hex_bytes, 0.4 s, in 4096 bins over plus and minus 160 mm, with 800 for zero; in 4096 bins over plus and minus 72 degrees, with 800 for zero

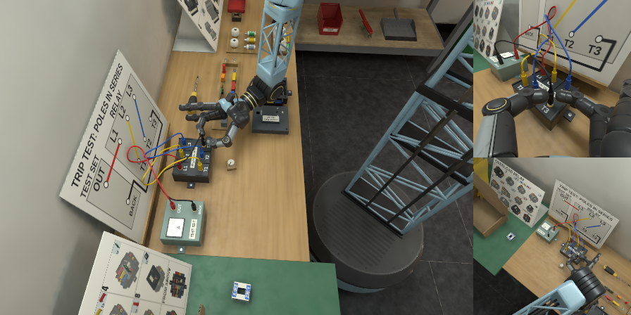R -100 790 569, -77 28 -58, -60 1 80, 11, tips 0 -18 158, 30 125 157, 0 16 160, -30 122 160. Camera 872, 1 85 53, 100 -1 0

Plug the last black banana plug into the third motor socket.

87E7E2840800800800EE480080080080080080080080080080080D7F5
